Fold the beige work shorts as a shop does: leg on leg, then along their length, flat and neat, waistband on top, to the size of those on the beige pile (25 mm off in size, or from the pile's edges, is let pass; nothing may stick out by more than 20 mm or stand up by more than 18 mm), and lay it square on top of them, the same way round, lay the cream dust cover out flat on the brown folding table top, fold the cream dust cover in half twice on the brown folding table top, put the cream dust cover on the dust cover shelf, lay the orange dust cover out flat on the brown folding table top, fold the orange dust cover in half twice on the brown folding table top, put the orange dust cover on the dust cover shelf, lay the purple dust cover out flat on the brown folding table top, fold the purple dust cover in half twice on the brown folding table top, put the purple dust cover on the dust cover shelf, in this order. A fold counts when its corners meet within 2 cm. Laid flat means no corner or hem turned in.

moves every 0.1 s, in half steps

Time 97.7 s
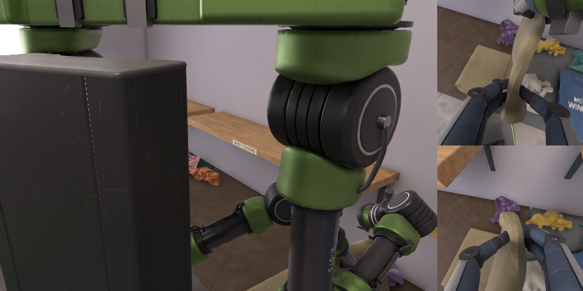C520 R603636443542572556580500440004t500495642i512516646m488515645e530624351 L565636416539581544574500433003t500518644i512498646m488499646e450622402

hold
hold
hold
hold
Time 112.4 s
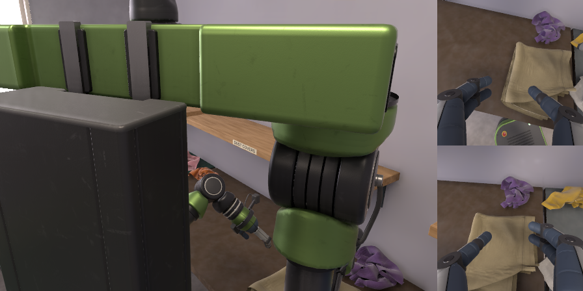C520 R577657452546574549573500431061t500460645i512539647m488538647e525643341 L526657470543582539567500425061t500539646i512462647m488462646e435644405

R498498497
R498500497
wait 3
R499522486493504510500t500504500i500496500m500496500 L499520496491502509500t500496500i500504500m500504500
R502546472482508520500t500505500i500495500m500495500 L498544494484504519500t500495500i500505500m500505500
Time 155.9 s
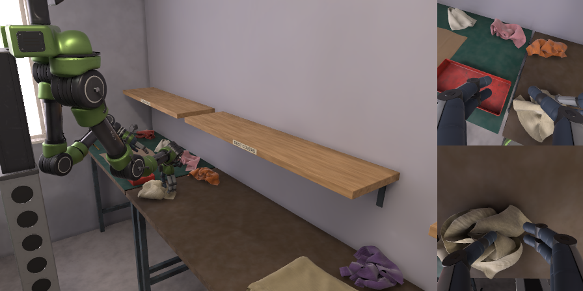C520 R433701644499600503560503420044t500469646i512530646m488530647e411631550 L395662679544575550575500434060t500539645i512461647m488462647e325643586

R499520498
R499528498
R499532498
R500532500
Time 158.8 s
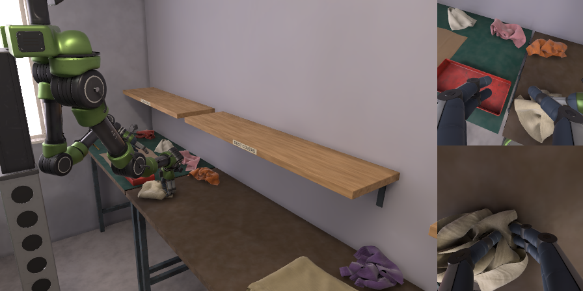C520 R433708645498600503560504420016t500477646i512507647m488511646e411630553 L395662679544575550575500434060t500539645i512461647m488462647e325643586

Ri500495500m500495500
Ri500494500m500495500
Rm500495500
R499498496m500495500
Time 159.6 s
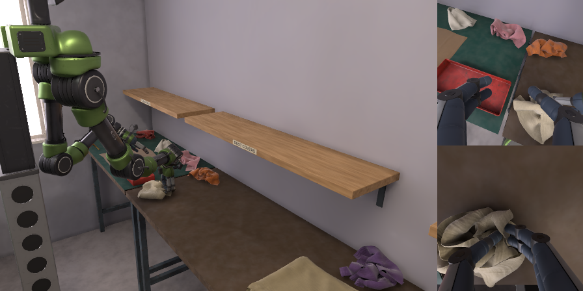C520 R433703645501600503560502420003t500480645i512498646m488501646e410631551 L396662679544575550575500434060t500539645i512461647m488462647e325643586

R498438497t500523490i500484490m500485491
R498444497501500494500t500520491i500485491m500485492
R498462497t500519491
hold
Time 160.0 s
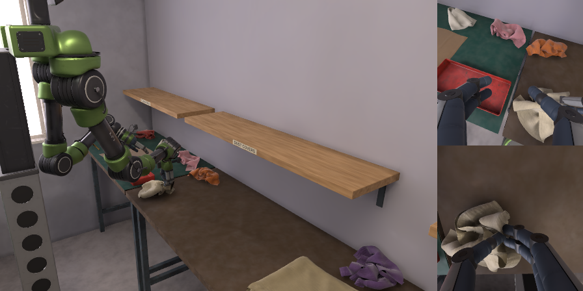C520 R433695645504600503560500420000t500485643i512496645m488496643e409633549 L395662679544575550575500434060t500539645i512461647m488462647e325643586

hold
hold
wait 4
R499492498e500494500 L500492497e501494502
R499480498e500480500 L500480497e501482502
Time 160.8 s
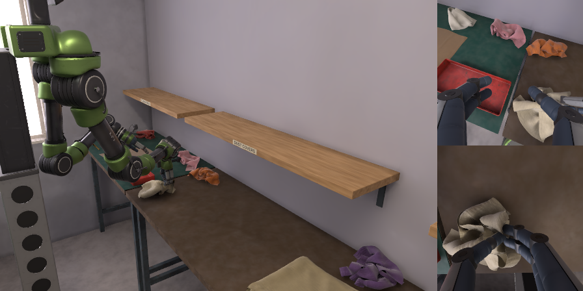C520 R433694645504600503560500420000t500485643i512496645m488496643e409633549 L395662679544575550575500434060t500539645i512461647m488462647e325643586

R499462498e500464500 L500462497e501464502
R500444497e500452500 L498444497e501452502
R500432497e500446500 L498432497e502446503
R500434497e500444500 L498432497e502444503
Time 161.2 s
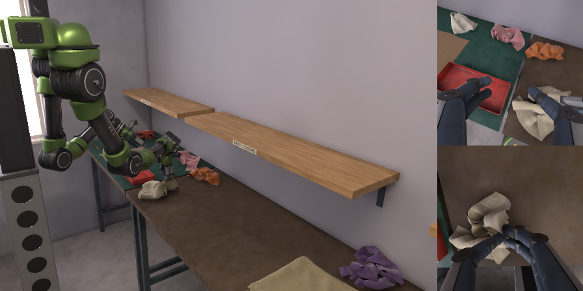C520 R433687645504600503560500420000t500485643i512496645m488496643e409626549 L395654679544575550575500434060t500539645i512461647m488462647e325636586

R500436497e500444500 L500436497e501444504
R499442498e500444500 L500440497e501444502
R499444498e500444500 L500444497e501444502
R499446498e500444500 L499444498e500444500
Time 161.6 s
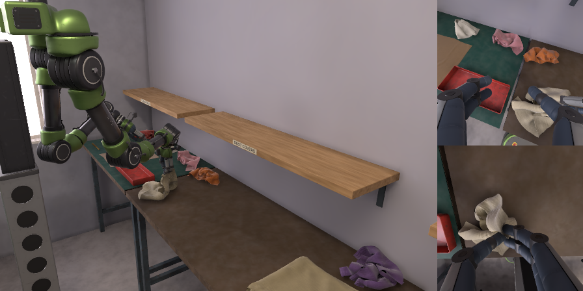C520 R433678645504600503560500420000t500485643i512496645m488496643e409618549 L396645679544575550575500434060t500539645i512461647m488462647e325628586

R499444498e500444500 L499444498e501444502
R500444497e500444500 L499444498e500444500
R500450497e500444500 L500452497e499444498
R500466497e500454500 L499466496e498454497
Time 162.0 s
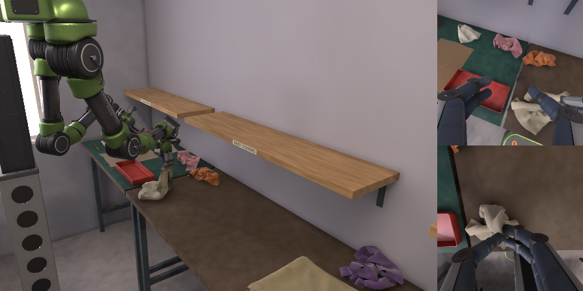C520 R433669645504600503560500420000t500485643i512496645m488496643e409609549 L395636679544575550575500434060t500539645i512461647m488462647e326619586

L499482496
hold
hold
hold
hold
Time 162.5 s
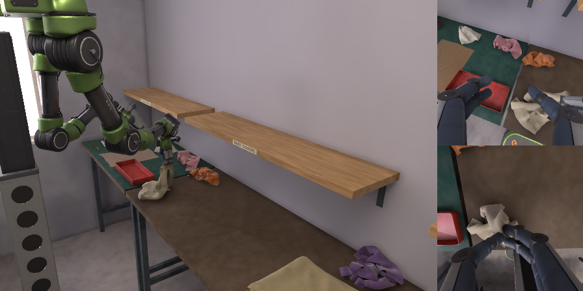C520 R433667645504600503560500420000t500485643i512496645m488496643e409605549 L396635679544575550575500434060t500539645i512461647m488462647e325615586

B497500500
B486500500
B471500500
B457500501
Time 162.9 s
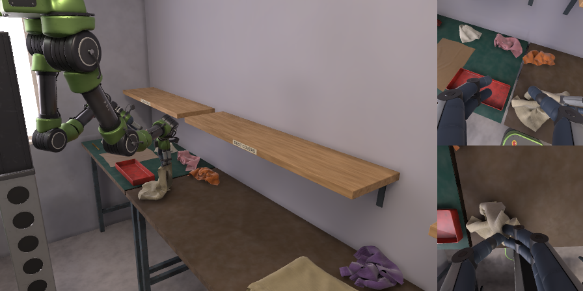C520 R430668643503600503560500420000t500485643i512496645m488496643e404606546 L392635677543575550575500434060t500539645i512461647m488462647e320615582

B450500501
B452500501
B462500500
R511504505500502500500 B478499500
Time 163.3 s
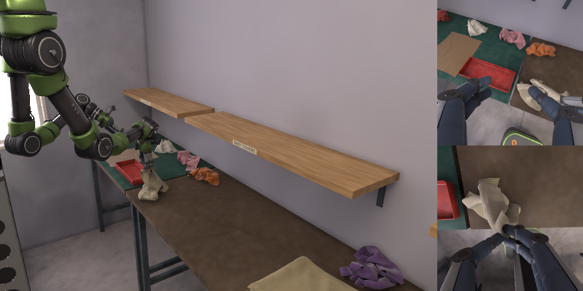C520 R410666630505600504560500420000t500485643i512496645m488496643e387606535 L372633664544574551575500434060t500539645i512461647m488462647e304615571

R516508508
hold
hold
hold
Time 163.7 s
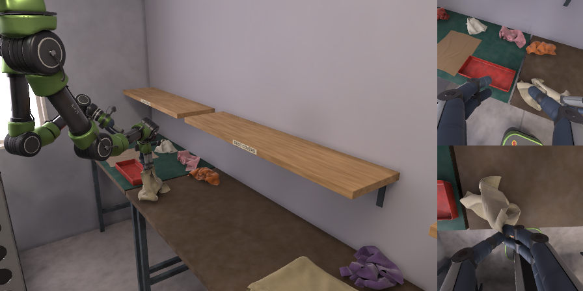C520 R412668631504600503560500420000t500485643i512496645m488496643e387605534 L374635665543575550575500434060t500539645i512461647m488462647e303616571

hold
hold
hold
hold
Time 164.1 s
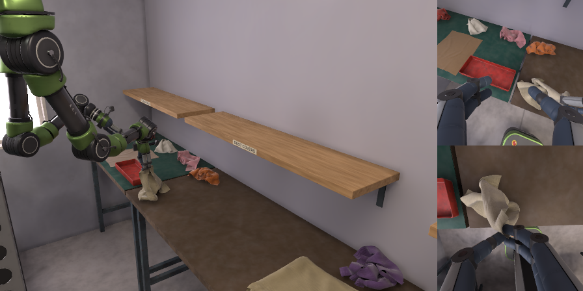C520 R410667629505600503560500420000t500485643i512496645m488496643e386606534 L372634664544574550575500434060t500539645i512461647m488462647e303615570

hold
hold
hold
hold
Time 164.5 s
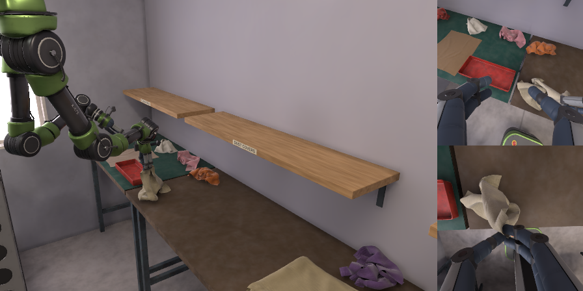C520 R411667630504600503560500420000t500485643i512496645m488496643e386606534 L373635665544575550575500434060t500539645i512461647m488462647e303616571

hold
hold
R513468493507498490500 L506508488504504495500
R526438488516498481500 L512520479509508491500
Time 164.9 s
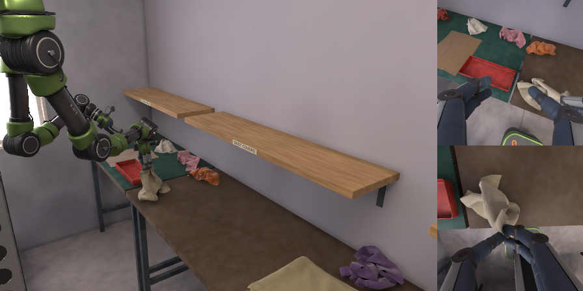C520 R411666630505600504560500420000t500485643i512496645m488496643e386606533 L373634664544574550575500434060t500539645i512461647m488462647e303615570

R534412483523496474500 L513528471512510486500
R536402479525496470500 L511530465515512484500
R536398479527494468500 L513528463515512484500
R536396481525494467500 L513530463515512484500
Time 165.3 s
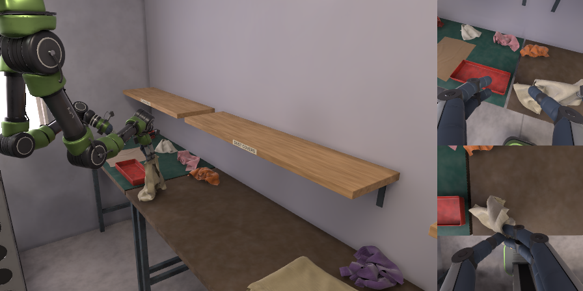C520 R417652628520597517562501421000t500485643i512496645m488496644e383610525 L375639660553567552571499430060t500539645i512461647m488462647e300614564

R537398483525494467500 L515532467515512484500
R537398483525496467500 L515532467515514484500
R538398480525496467500 L515532467515514484500
R535402480525496470500 L512524472512510486500
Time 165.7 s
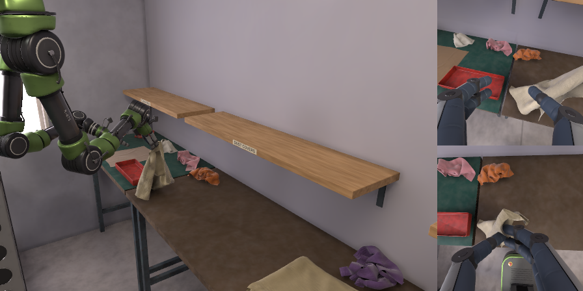C520 R423636626536588531564501423000t500485643i512496645m488496644e381612519 L378644655562558553566499425060t500539645i512461647m488462647e297612559

R525428484518496477500 L508516480
R515458489512498486500
L501502494502502499500
L499500498
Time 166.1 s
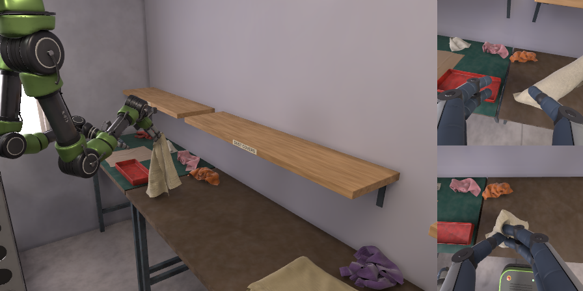C520 R427627624543581538565501424000t500485643i512496645m488496644e380613516 L379646652565553554564499423060t500539645i512461647m488462647e296612557

hold
hold
hold
hold
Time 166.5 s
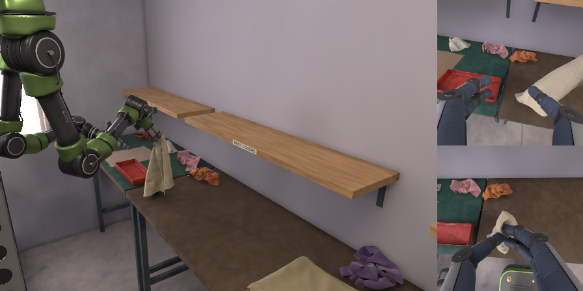C520 R427627624544581539565501424000t500485643i512496645m488496644e380613516 L379646653565553553564499423060t500539645i512461647m488462647e297612557

hold
hold
hold
hold
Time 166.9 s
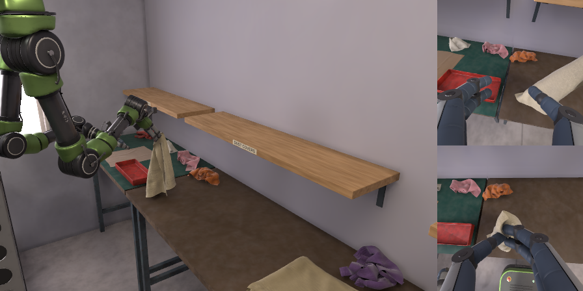C520 R427627624544581539565501424000t500485643i512496645m488496644e380613516 L379646653565553553564499423060t500539645i512461647m488462647e297612557

hold
hold
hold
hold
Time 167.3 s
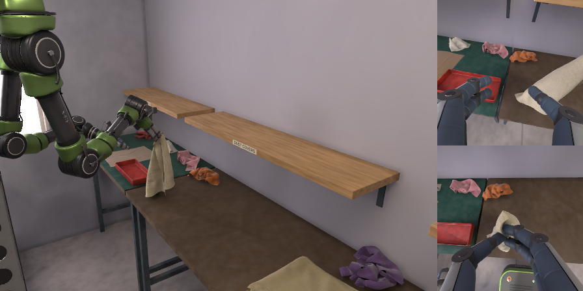C520 R427627624544581539565501424000t500485643i512496645m488496644e380613516 L379646653565553553564499423060t500539645i512461647m488462647e297612557

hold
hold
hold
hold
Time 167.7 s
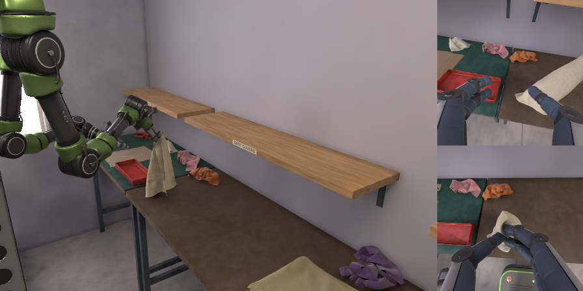C520 R427627624544581539565501424000t500485643i512496645m488496644e380613516 L379646653565554553564499423060t500539645i512461647m488462647e297612557

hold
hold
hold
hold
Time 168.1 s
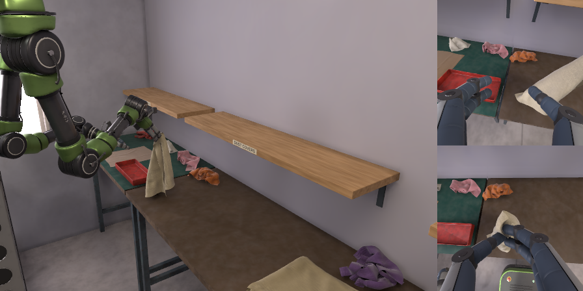C520 R427627624544581539565501424000t500485643i512496645m488496644e380613516 L379646653565554553564499423060t500539645i512461647m488462647e297612557

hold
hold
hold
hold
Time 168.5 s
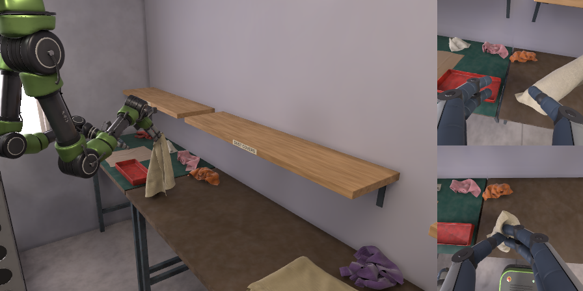C520 R427627624544581539565501424000t500485643i512496645m488496644e380613516 L379646653565554553564499423060t500539645i512461647m488462647e297612557

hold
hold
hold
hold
R514466495509498491500 L510506490502504496500
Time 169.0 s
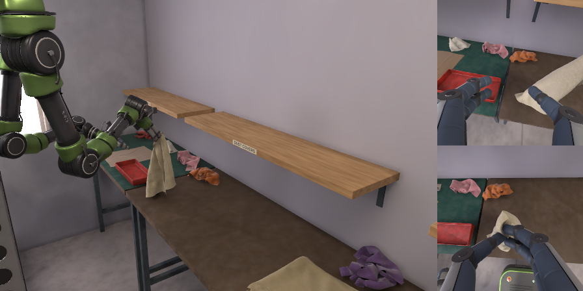C520 R427627624544581539565501424000t500485643i512496645m488496644e380613516 L379646653565554553564499423060t500539645i512461647m488462647e297612557

R531432492517496483500 L521514485507506493500
R545404490522494476500 L530520480507510490500
R551394488524494472500 L534522478509510489500
R551390488526494471500 L534522478508512487500
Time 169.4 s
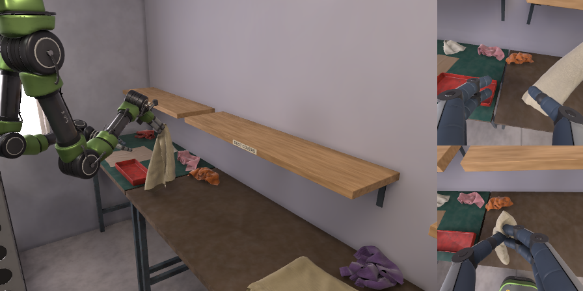C520 R432615624550572547568501426000t500485643i512496645m488496644e381613515 L383648650570549552560499420060t500539645i512461647m488462647e295612558

R549390489526496471500 L535522480509512486500
R549390489526494471500 L535522480509512486500
R549388489528494470500 L536524479509510489500
R549388489528494470500 L535524477509510489500
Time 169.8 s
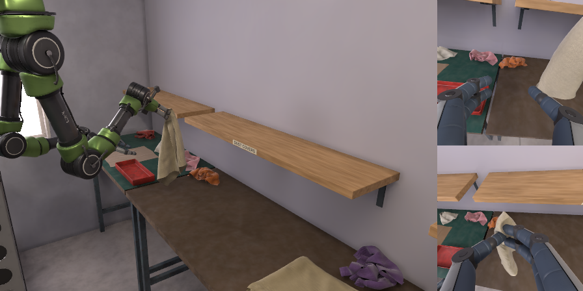C520 R441598622559556558570501429000t500485643i512496645m488496644e383613515 L389652647576541550555499417060t500539645i512461647m488462647e295612560

R551390488529494472500 L535524477509512489500
R551392488527494473500 L535522477509512489500
R548396488526496474500 L532522479509512489500
R535424490519498479500 L524514485506508491500
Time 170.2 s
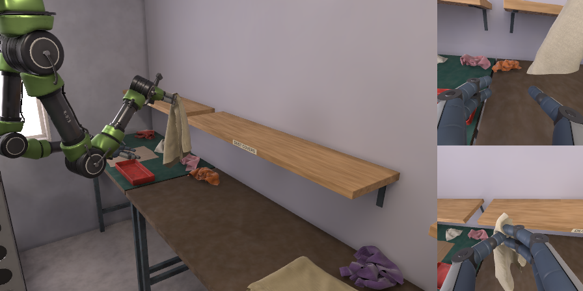C520 R449580621564538567572501431000t500485643i512496645m488496644e386612516 L395656644582534547550500413060t500539645i512461647m488462647e295613564

R518454494 L513508491
R506480495
hold
hold
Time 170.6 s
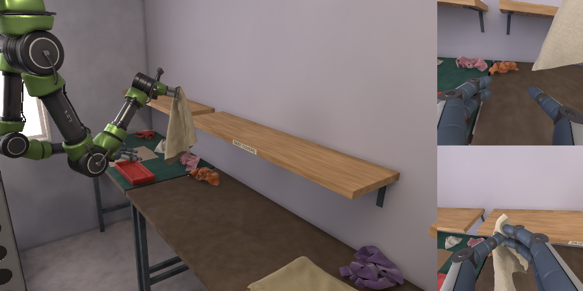C520 R452575621565531569573500431000t500485643i512496645m488496644e388612517 L397657643583531546548500412060t500539645i512461647m488462647e295614565

hold
hold
hold
hold
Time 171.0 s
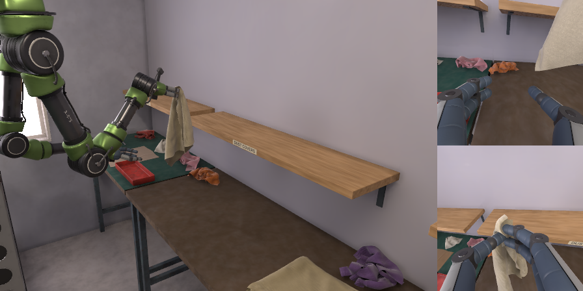C520 R452575621565531569573500431000t500485643i512496645m488496644e388612517 L397657643583531546548500412060t500539645i512461647m488462647e295614565

hold
L500498497
hold
hold
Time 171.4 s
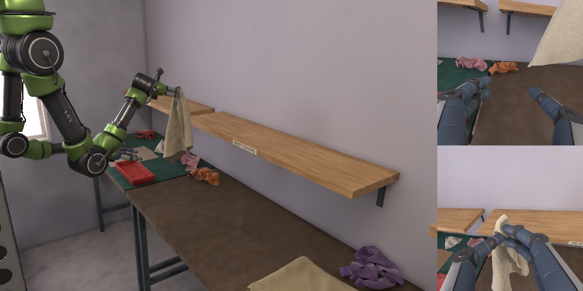C520 R452575621565531569573500431000t500485643i512496645m488496644e388612517 L397657643583531546548500412060t500539645i512461647m488462647e295614565

hold
hold
hold
hold
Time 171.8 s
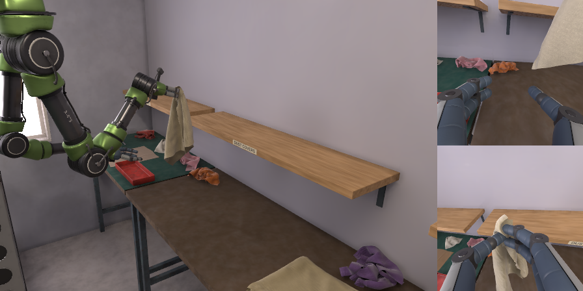C520 R452575621565531569573500431000t500485643i512496645m488496644e388612517 L397657643583531546548500412060t500539645i512461647m488462647e295614565

hold
hold
hold
hold
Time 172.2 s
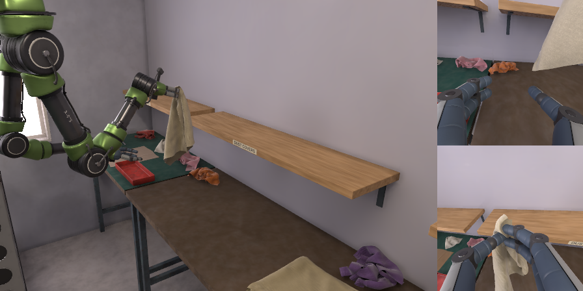C520 R452575621565531569573500431000t500485643i512496645m488496644e388612517 L397657643583531546548500412060t500539645i512461647m488462647e295614565

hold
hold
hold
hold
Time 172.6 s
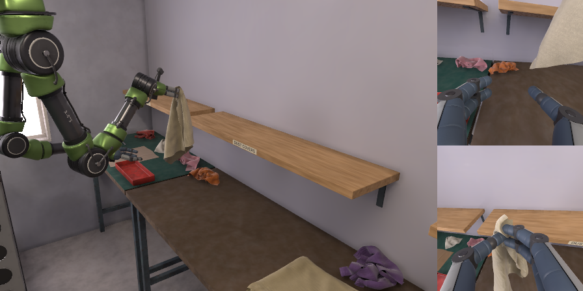C520 R452575621565531569573500431000t500485643i512496645m488496644e388612517 L397657643583531546548500412060t500539645i512461647m488462647e295614565

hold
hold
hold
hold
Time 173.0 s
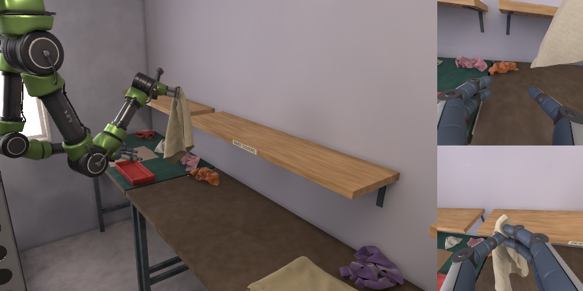C520 R452575621565531569573500431000t500485643i512496645m488496644e388612517 L397657643583531546548500412060t500539645i512461647m488462647e295614565

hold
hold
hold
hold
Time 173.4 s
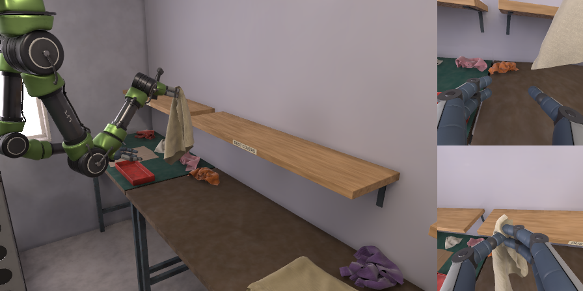C520 R452575621565531569573500431000t500485643i512496645m488496644e388612517 L397657643583531546548500412060t500539645i512461647m488462647e295614565

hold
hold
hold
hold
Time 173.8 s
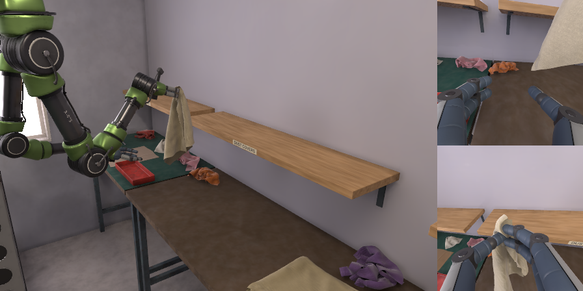C520 R452575621565531569573500431000t500485643i512496645m488496644e388612517 L397657643583531546548500412060t500539645i512461647m488462647e295614565

L499500498
R498506497e500506500 L499506498e501506502
R498518497e500518500 L499518498e501520502
R499536498e500536500 L499534498e501536502
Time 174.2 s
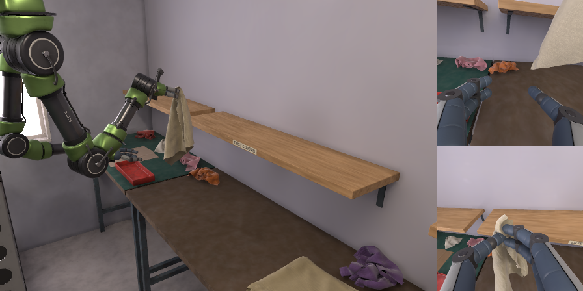C520 R452576621565531569573500431000t500485643i512496645m488496644e387613516 L397658643583531546548500412060t500539645i512461647m488462647e295614565

R499552498e499550498 L499552498e501550502
R499566498e496558495 L499566498e504558505
R499566498e498560497 L499566498e502560503
R498562497e498560497 L499564498e502560503
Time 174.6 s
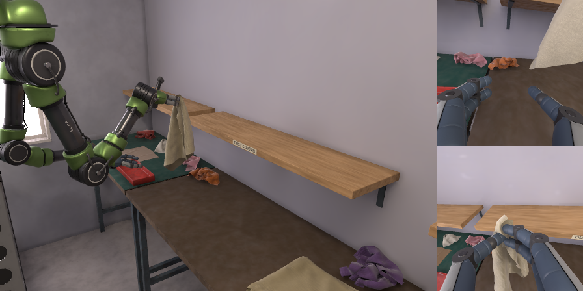C520 R452585621565531569573500431000t500485643i512496645m488496644e387621516 L397667643583531546548500412060t500539645i512461647m488462647e295622565

R498556497e500558500 L497558500e501558502
R498554497e501556502 L499556498e501558502
R499556498e501556502 L499556498e501558502
R499556498e501556502 L499556498e500558500
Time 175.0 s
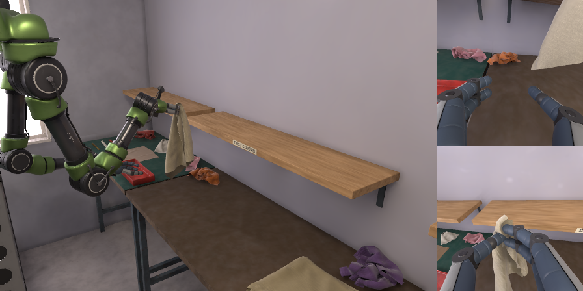C520 R452594621565531569573500431000t500485643i512496645m488496644e387630516 L397676643583531546548500412060t500539645i512461647m488462647e295632565

R499552498e502556503 L499552498e500558500
R499540498e506552508 L499540498e498554497
Re506536508 L499524498e498538497
hold
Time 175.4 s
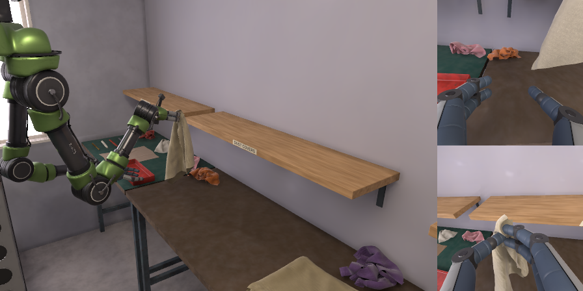C520 R452601621565531569573500431000t500485643i512496645m488496644e387638516 L397684643583531546548500412060t500539645i512461647m488462647e295640565

R498502497
hold
hold
hold
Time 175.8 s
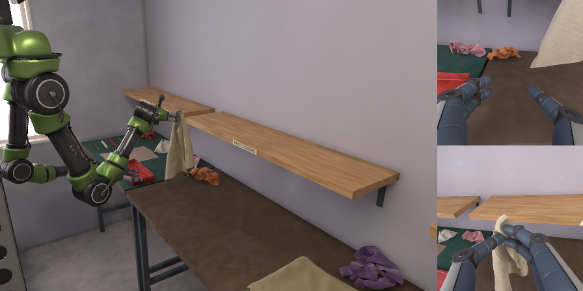C520 R452602621566531569573500431000t500485643i512496645m488496644e388639517 L397684643583531546548500412060t500539645i512461647m488462647e295641565

R518502470500500503500 L499490508498498504500
R537504439498502504500 L497480517495494506500
R554506414496504505500 L496472525494492509500
R560506402496506505500 L494470526493490510500
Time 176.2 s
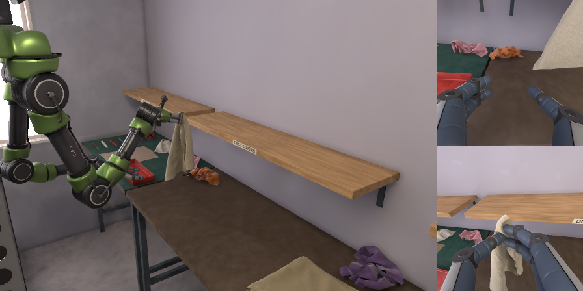C520 R456602614565533568572500431000t500485643i512496645m488496644e388640514 L397682645581534547550500413060t500539645i512461647m488462647e295641565

R562504401496506505500 L496468528491490511500
R562506401495506504500 L496468528491490511500
R562506401495506504500 L497470530491490511500
R562508401495506504500 L497470530491490511500
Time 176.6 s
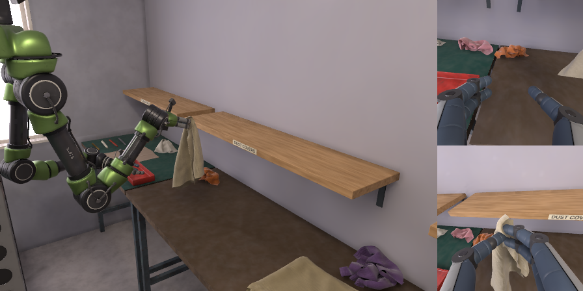C520 R466604599567536566570500429000t500485643i512496645m488496644e390640509 L396677650576542549555499416060t500539645i512461647m488462647e296641566

R562506401496506505500 L497468530491490511500
R563506400496506505500 L497468530491490511500
R563504400496506505500 L497468530493490510500
R562506401496506505500 L497468530493490510500
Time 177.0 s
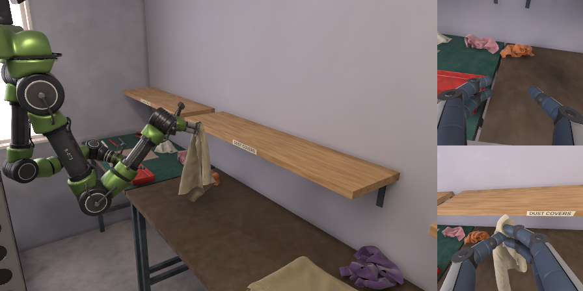C520 R476605583567539563568501427000t500485643i512496645m488496644e393640505 L396673655571549551559498419060t500539645i512461647m488462647e298642569

R562506401495506504500 L497468530491490511500
R559506401495506504500 L495468531491490511500
R562504401494506505500 L495468531491490511500
R562504401 L494468529491490511500
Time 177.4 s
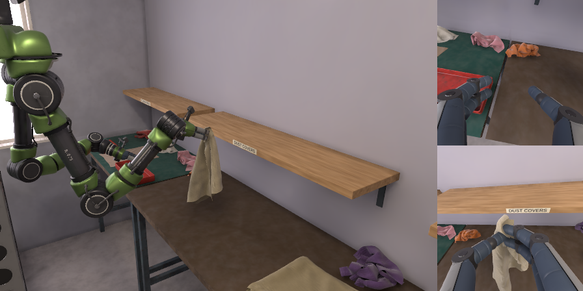C520 R486606568568542560566501425000t500485643i512496645m488496644e397639501 L395668659565555552563498422060t500539645i512461647m488462647e300643572

R562504401496506505500 L497468530491490511500
R562504401496506505500 L497468530491492511500
R562504401496506505500 L497468530493492510500
R562506401495506506500 L495470531493490510500
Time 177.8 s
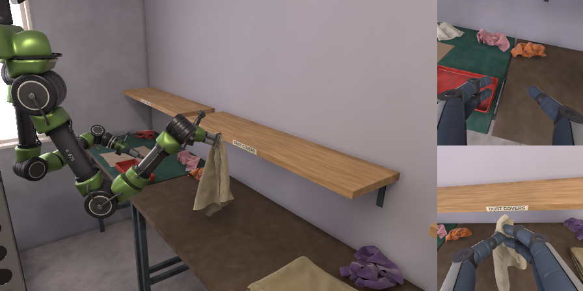C520 R496607552568545557564501423000t500485643i512496645m488496644e403637497 L395664664559562552567498426060t500539645i512461647m488462647e303643577

R562506401494506505500 L495470531493490510500
R560506402495506506500 L495468531491490511500
R560504402495506504500 L497468530491490511500
R555508408496506505500 L496470528491490511500
